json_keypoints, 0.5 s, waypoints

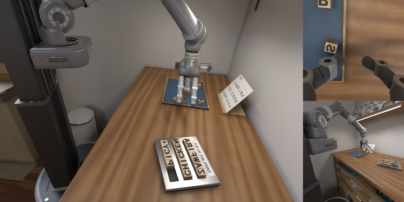R 605 -143 90, -2 -6 -100, -35 -93 6, 30, tips 0 -28 176, 30 124 157, 0 25 179, -30 124 157. Base. Camera 282 -809 484, 19 83 -53, 98 -20 5
{"arm": {"points": [607.7, -135.8, 209.6, 613.8, -119.8, 88.2, 596.4, -166.1, 91.4], "thumb": [0.0, -27.8, 176.1], "index": [30.3, 124.1, 157.1], "middle": [0.0, 25.1, 178.6], "ring": [-30.3, 124.3, 157.0]}, "base": [0.0, 0.0, 0.000]}

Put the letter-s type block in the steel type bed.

{"arm": {"points": [629.4, -96.0, 188.4, 640.4, -80.4, 67.3, 612.0, -121.6, 69.8], "thumb": [0.0, -28.2, 176.1], "index": [30.3, 124.0, 156.9], "middle": [0.0, 26.1, 178.7], "ring": [-30.3, 124.4, 156.9]}, "base": [0.1, 0.0, 0.001]}
